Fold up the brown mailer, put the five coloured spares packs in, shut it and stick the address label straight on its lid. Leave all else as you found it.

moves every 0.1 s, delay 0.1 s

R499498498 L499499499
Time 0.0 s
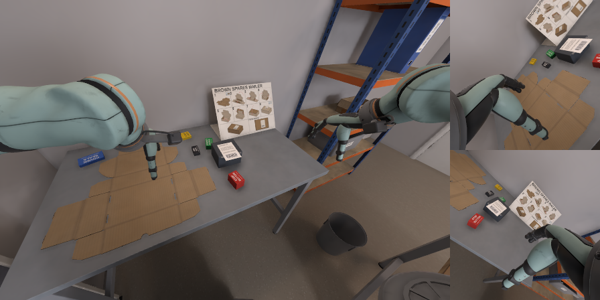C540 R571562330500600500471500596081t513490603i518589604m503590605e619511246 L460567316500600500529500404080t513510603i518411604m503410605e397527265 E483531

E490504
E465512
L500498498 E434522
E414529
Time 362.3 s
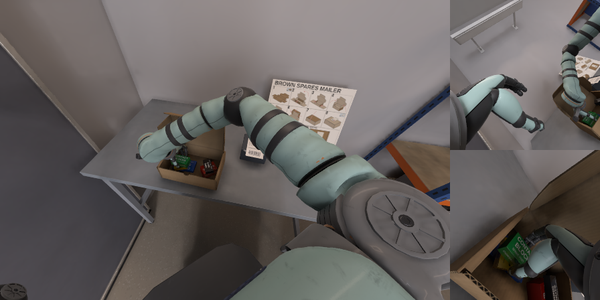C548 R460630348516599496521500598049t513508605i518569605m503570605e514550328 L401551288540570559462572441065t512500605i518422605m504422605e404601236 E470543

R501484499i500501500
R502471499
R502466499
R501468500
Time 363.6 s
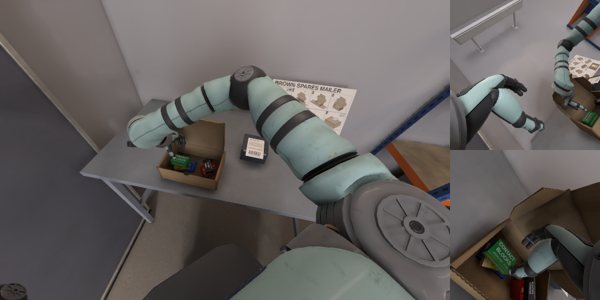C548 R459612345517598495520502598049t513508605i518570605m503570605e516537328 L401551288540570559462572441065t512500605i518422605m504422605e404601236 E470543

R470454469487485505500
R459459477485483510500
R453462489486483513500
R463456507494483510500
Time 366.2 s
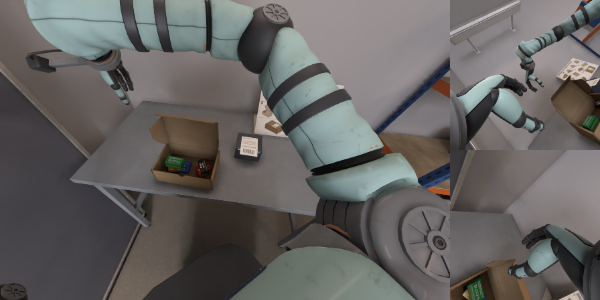C548 R436554345503599510468492594049t513508605i518570605m503570605e518516323 L401551288540570559462572441065t512500605i518422605m504422605e404601237 E470543

B506515439
B507517432
B507517428
B508518425
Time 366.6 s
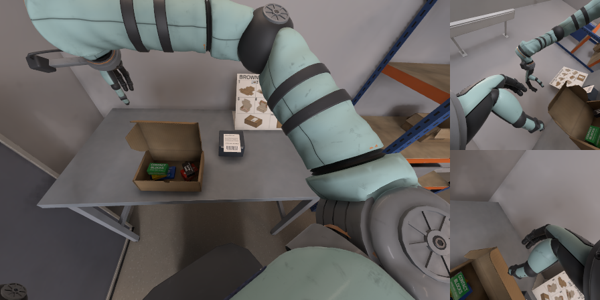C548 R436554345503599510468492594049t513508605i518570605m503570605e518516323 L401551288540570559462572441065t512500605i518422605m504422605e403601237 E470543

B508518422
B508518422
B508518424
B507518426
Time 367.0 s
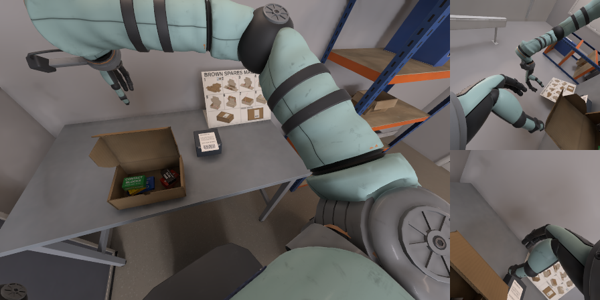C548 R437554345503599510468492594049t513508605i518570605m503570605e519516323 L401551288540570559462572441065t512500605i518422605m504422605e404601237 E470543

B506517430
B506515436
B506513443
B505512451
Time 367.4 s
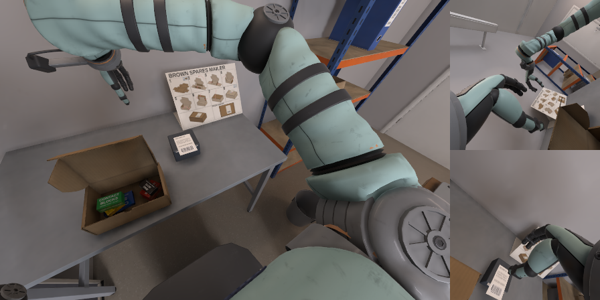C548 R437554345503599510468492594049t513508605i518570605m503570605e519516323 L402551288540569559462572442065t512500605i518422605m504422605e404601237 E470543

B504510459
B503507469
B502505480
B501503490
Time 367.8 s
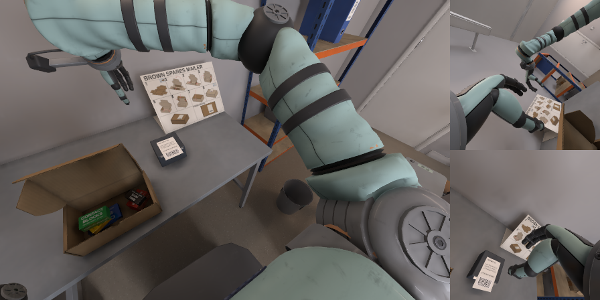C548 R437554345503599510468492594049t513508605i518570605m503570605e519516323 L402551288540570559462572441065t512500605i518422605m504422605e404601236 E470543

hold
hold
hold
hold
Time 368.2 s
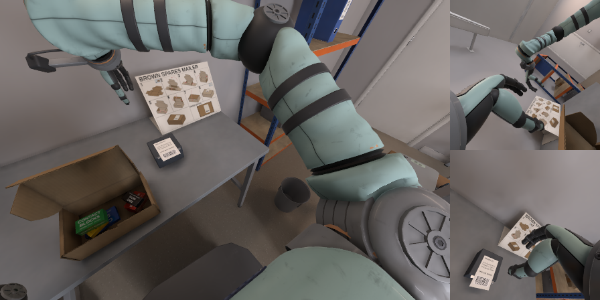C548 R437554345503599510468492594049t513508605i518570605m503570605e519516323 L402551288540570559462572441065t512500605i518422605m504422605e404601237 E470543

E511500
E536500
E569500
E601500
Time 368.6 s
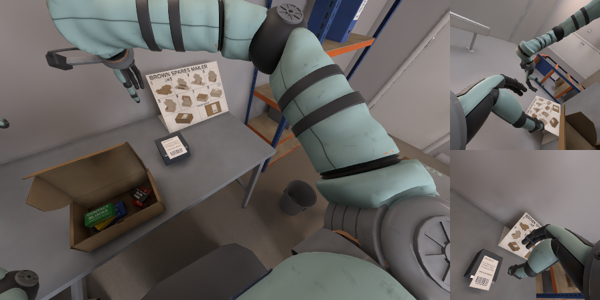C549 R447554350504599509476492597049t513508605i518570605m503570605e526516321 L407551296545570556458572445065t512500605i518422605m504422605e405601245 E475543

E623499
E631499
E624500
E603500
